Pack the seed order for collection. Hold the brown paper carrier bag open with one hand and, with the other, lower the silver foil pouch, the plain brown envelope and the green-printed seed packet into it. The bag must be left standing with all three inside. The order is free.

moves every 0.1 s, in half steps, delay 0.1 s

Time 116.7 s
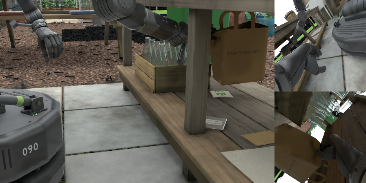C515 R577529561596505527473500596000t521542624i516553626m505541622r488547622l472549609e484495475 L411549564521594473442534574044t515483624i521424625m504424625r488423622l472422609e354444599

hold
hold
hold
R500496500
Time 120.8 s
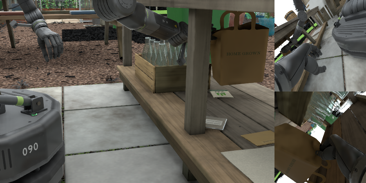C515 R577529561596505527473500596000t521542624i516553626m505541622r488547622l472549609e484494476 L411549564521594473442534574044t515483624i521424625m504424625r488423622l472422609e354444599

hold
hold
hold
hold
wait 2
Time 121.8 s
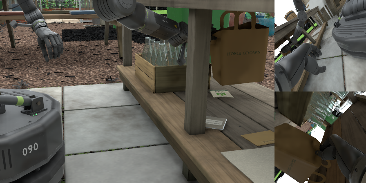C515 R577529561596505527473500596000t522542624i516553626m505540622r488547622l472549609e484494476 L411549564521594473442534574044t515483624i521424625m504424625r488423622l472422609e354444599

hold
hold
hold
hold
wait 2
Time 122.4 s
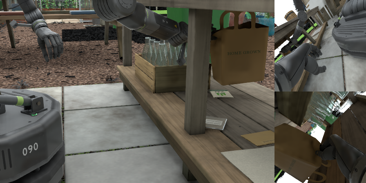C515 R577529561596505527473500596000t521542624i516552626m505540622r488547622l472549609e484494476 L411549564521594473442534574044t515483624i521424625m504424625r488423622l472422609e354444599

hold
hold
hold
hold
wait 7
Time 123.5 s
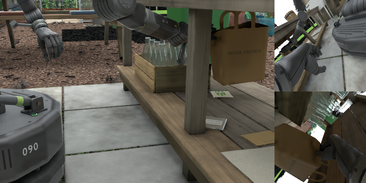C515 R577529561596505527473500596000t521542624i516552626m505540622r488547622l472549609e484494476 L411549564521594473442534574044t515483624i521424625m504424625r488423622l472422609e354444599

hold
hold
hold
Re509494495
hold
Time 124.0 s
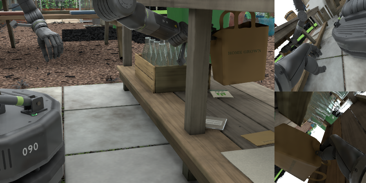C515 R577529561596505527473500596000t521541625i516552626m505540622r488547622l472549609e484494476 L411549564521594473442534574044t515483624i521424625m504424625r488423622l472422609e354444599

Re519492488
hold
Re521490490
R498496500500498500500
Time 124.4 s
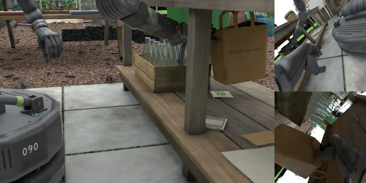C515 R577529561596505527473500596000t521541625i516552626m505540622r488547622l472549609e487494473 L411549564521594473442534574044t515483624i521424625m504424625r488423622l472422609e354444599

Re521486492
Re517488494
Re519486494
Re517488494
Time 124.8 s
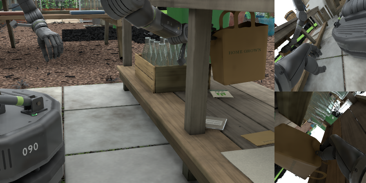C515 R577529561596505527473500596000t521541625i516552626m505540622r488547622l472549609e491492471 L411549564521594473442534574044t515483624i521424625m504424625r488423622l472422609e354444599

Re520486496
Re520486496
Re522484496
Re522484498
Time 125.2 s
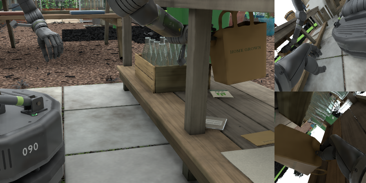C515 R577529561596505527473500596000t521541625i516552626m505540622r488547622l472549609e494489469 L411549564521594473442534574044t515483624i521424625m504424625r488423622l472422609e354444599

Re522482498
Re522480500
Re522480502
Re523478504
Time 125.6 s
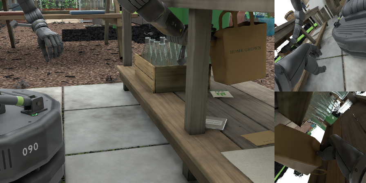C515 R577529561596505527473500596000t522541625i516552626m505540622r488547622l472549609e498486468 L411549564521594473442534574044t515483624i521424625m504424625r488423622l472422609e354444599

Re523478504
R504488500e525472505
Re529468509
R502498500500500500500
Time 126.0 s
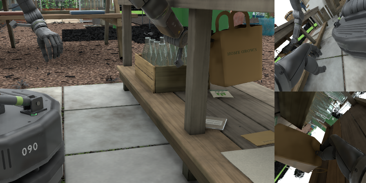C515 R575531561596506528472501596000t522541625i516552626m505540622r488547622l472549609e501484467 L410549564521594473442534574044t515483624i521424625m504424625r488423622l472422609e354444599

hold
hold
hold
R502492500
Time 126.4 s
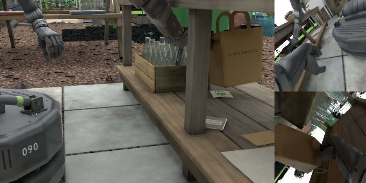C515 R575532561596507528472501596000t522541625i516552626m505540622r488547622l472549609e501484468 L411549564521594473442534574044t515483624i521424625m504424625r488423622l472422609e355444599

R496500498500500500500 L496498498
R492506497 L498498498
R485512496
R487508495
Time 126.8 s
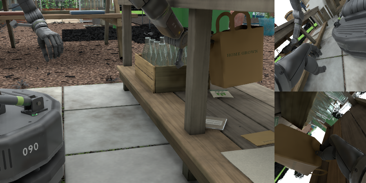C515 R574532561596507528472501596000t522541625i516552626m505540622r488547622l472549609e501484468 L411549564521594473442534574044t515483624i521424625m504424625r488423622l472422609e355444599

R492500497
L498498500
L498498500
R500496500
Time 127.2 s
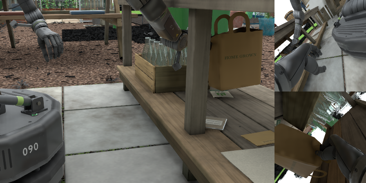C515 R573534561596507528472501596000t523542624i516552626m505540622r488547622l472549609e500485467 L411549564521594473442534574044t515483624i521424625m504424625r488423622l472422609e355444599

R498496500
hold
R489498493
R474500487
